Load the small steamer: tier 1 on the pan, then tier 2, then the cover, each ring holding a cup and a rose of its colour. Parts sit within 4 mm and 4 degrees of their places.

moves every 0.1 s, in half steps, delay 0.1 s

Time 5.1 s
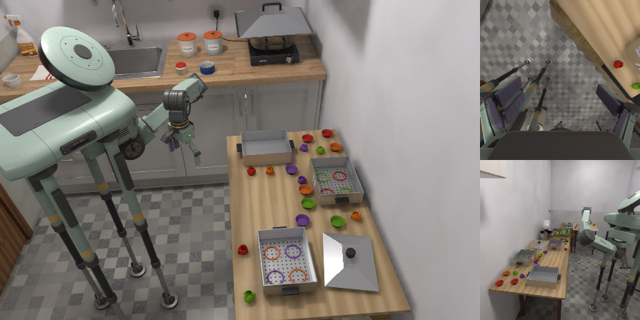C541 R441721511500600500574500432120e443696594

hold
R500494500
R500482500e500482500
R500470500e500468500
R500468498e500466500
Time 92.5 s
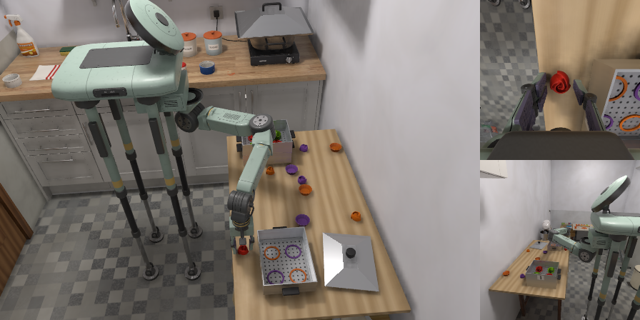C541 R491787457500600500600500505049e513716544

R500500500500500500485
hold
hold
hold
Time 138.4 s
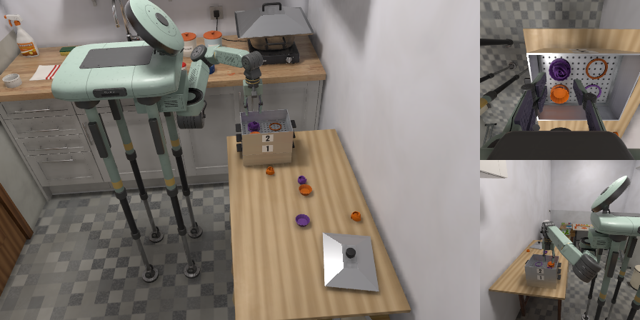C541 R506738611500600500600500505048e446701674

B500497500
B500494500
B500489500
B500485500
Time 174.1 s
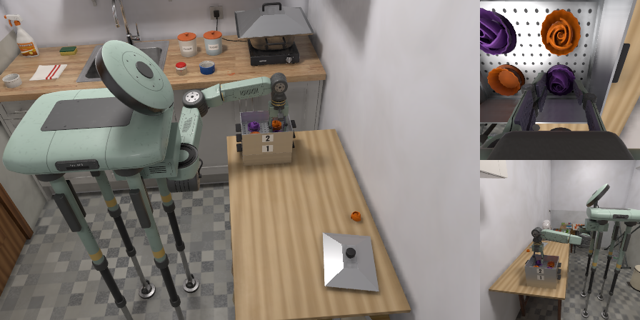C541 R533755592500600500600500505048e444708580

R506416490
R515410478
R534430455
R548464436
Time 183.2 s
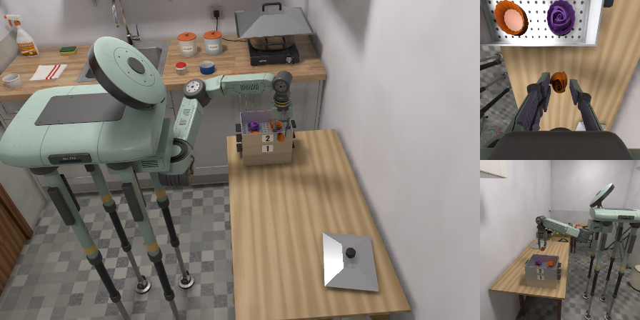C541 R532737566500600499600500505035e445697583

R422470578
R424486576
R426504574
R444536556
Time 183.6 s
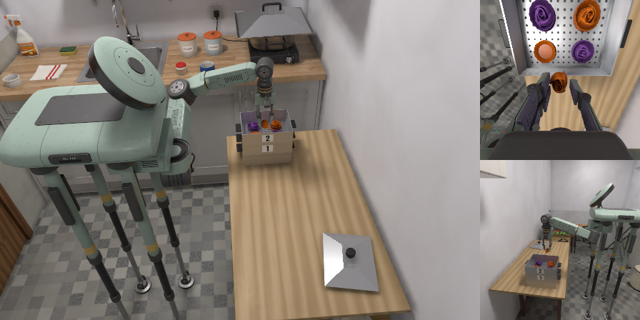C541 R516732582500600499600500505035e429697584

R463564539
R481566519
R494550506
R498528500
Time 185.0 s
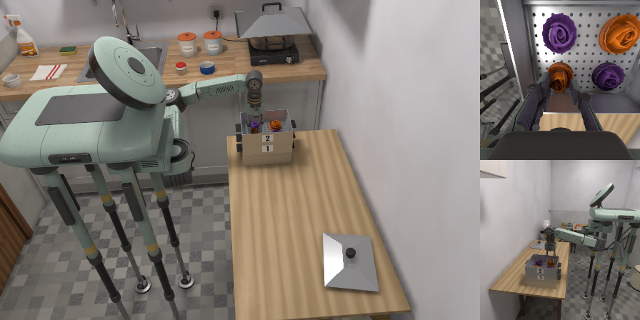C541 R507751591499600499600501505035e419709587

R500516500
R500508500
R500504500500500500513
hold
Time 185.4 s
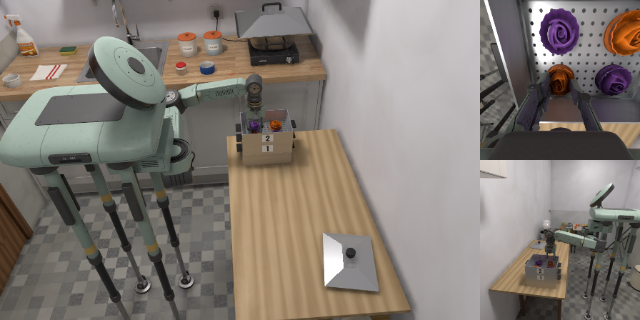C541 R507755591499600499600501505035e418711587

hold
hold
hold
hold
R500470500
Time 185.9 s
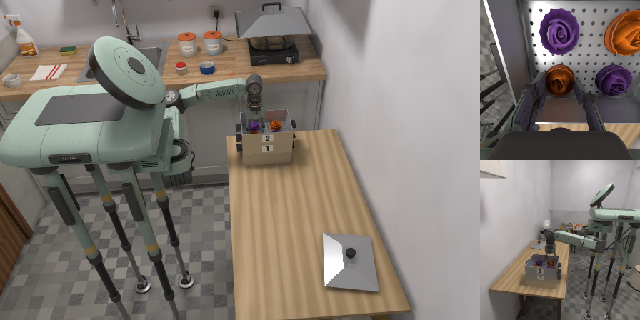C541 R507755591499600499600501505048e419711587

R502438498
R506412488e512448488
R515406472500496500500
R528426447500482500500
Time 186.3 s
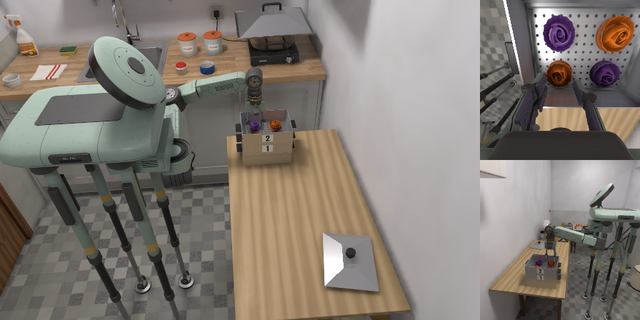C541 R508745590500600499600500505048e420705586

R542456423500470500500
R551488410500458500500
R555508400500450500500
R553518400500444500500e562494498
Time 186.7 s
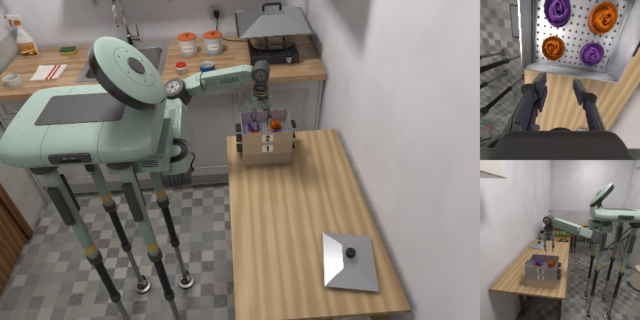C541 R515734576500600500597500524048e428695584

R553520402500440500500e566498496
R553522404498438500500e568492490
R551520406498436500500e572498488
R549518407500436500500e572498486
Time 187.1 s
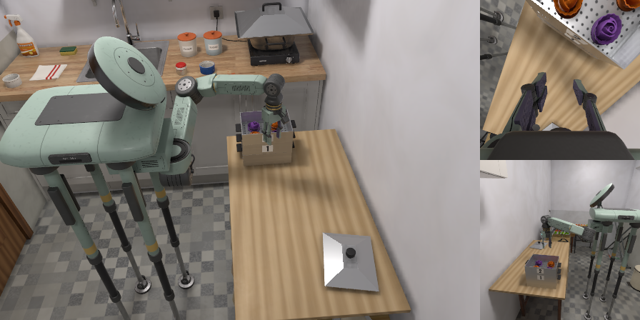C541 R526738556499600500579500561048e442693582

R549518409500434500500e577504484
R549518411500434500500e577504480
R549518413498434498500e575502476
R547518413500434498500e577510474
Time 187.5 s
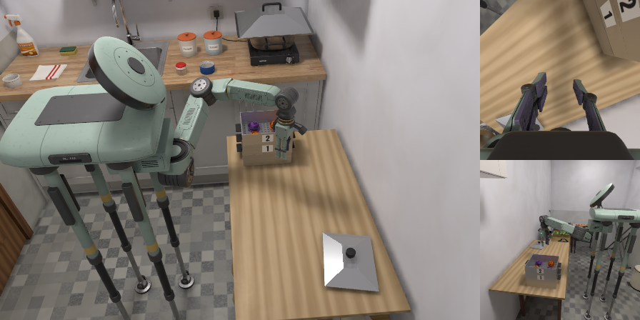C541 R536742537499600500544500590048e457693579

R547516413500434500500e575504468
R547516415500434500500e575510464
R545514417500436500500e573512462
R545516415500436498500e569506456
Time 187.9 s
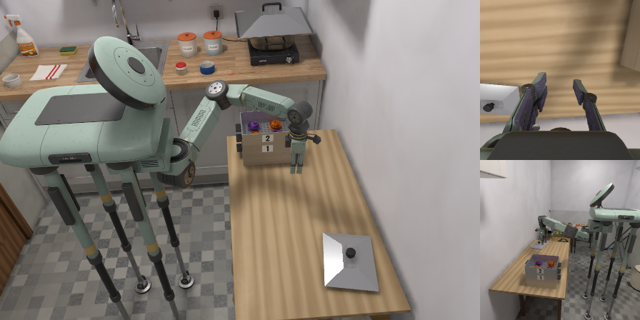C541 R546745519499600500499500600048e473694572

R547518415500436498500e570510452
R547516415500436498500e572518448
R547518411498434500500
R549518409498436500500
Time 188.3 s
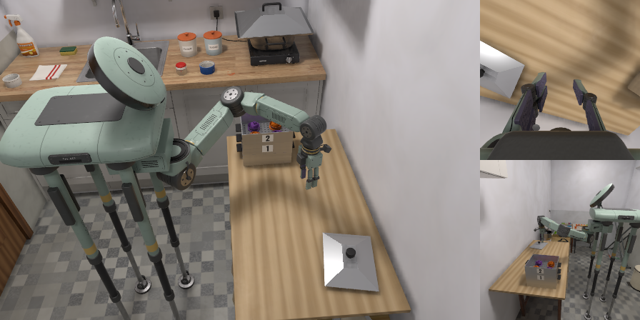C541 R556749502499600500455500589048e489697562

R551518408500436500500
R553518406500438498500
R553518402500438498500
R553520400500440498500
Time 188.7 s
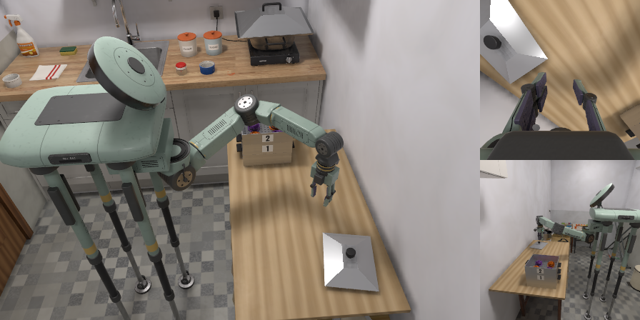C541 R566752483499600500420499561048e502696546

R553520402500446498500
R555520404500452498500
R555522402500458500500
R553526406500474500500
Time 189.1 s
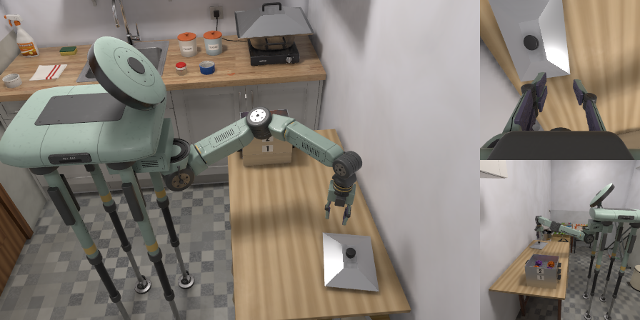C541 R577756462499600500403499525048e513698525

R547534413498490498504
R534538439
R521540465
R510526488500500498500
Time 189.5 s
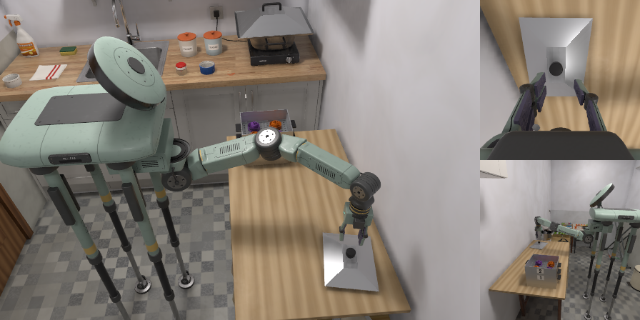C541 R586763445499600500401499514052e519705504

R504512498
hold
hold
R500520502
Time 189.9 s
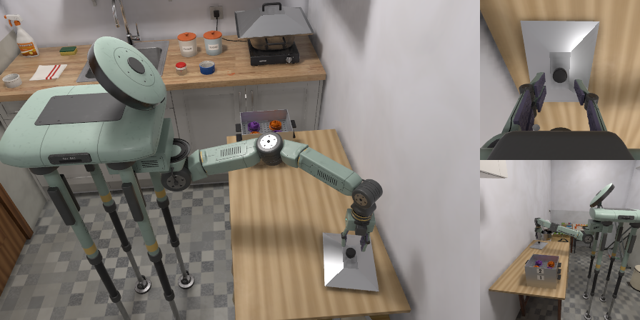C541 R587766443500600500401500514052e519707502

R502542504
R502560504
R500560502500500500492
R500548500
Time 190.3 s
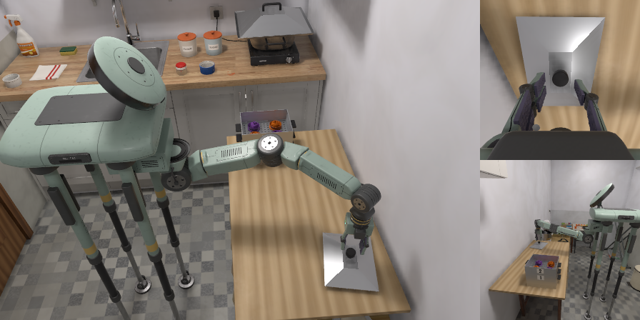C541 R588774443500600500401500514052e520710503

R500534500
R500518500
R500508500
hold
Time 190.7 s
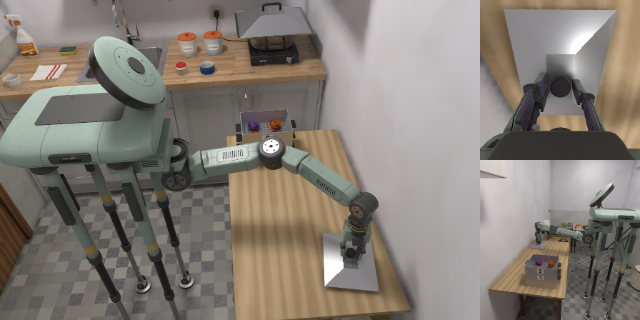C541 R588781443500600500401500514044e521714504

hold
hold
R500498500500500500460
R500500500500500500460
R500500500500500500460
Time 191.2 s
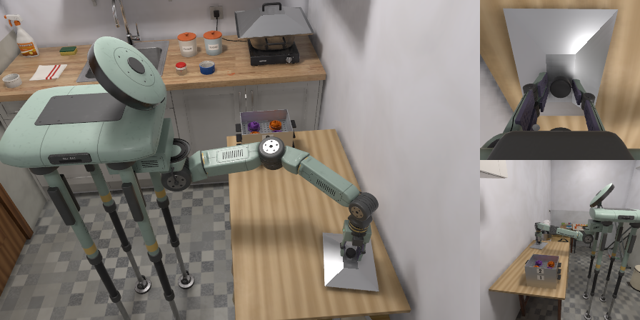C541 R588781444500600500401500514043e521714504

R500500500500500500463
R500500500
hold
hold
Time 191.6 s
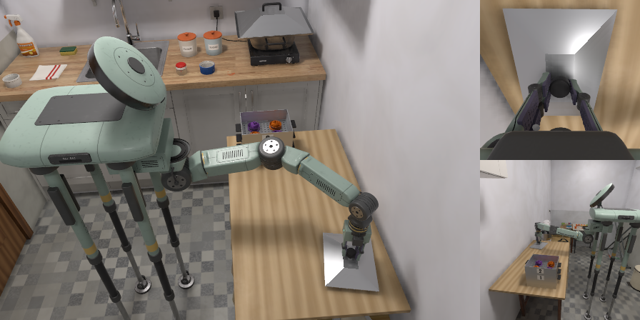C541 R588781444500600500401500514033e521714504

hold
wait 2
R496474510
R489448526
R476432553498506500500
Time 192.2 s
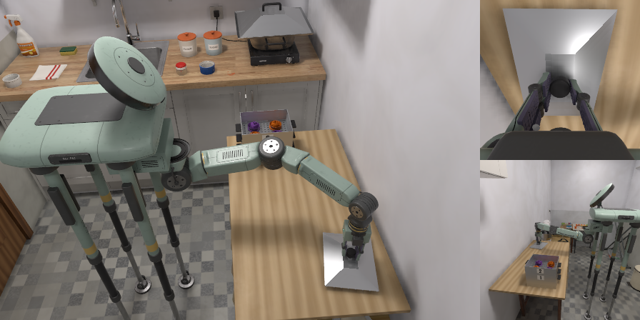C541 R587780444500600500401499514032e520713505

R466434579500514500500
R461442595500518500500
R459450597500520502500
R457454599500524502500
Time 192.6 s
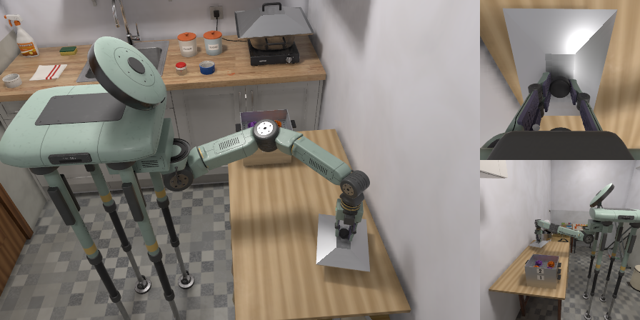C541 R581768458501600500402501521032e516704521

R457454599500526502500
R457454599500526502500e451480587
R457454601500528502500
R459456601500530500500
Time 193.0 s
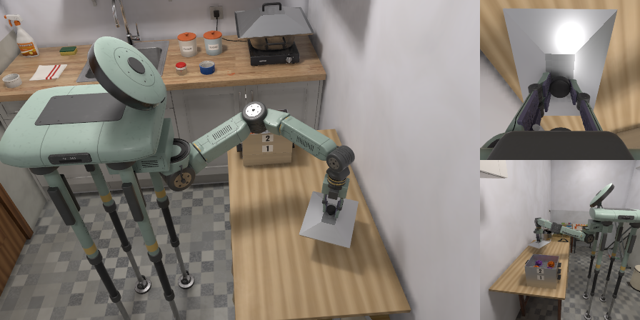C541 R572759478500600499408500538032e506698540

R459456601500532500500e446506578
R459454599502532500500e448516572
R459454603502532502500
R457454601500532502500
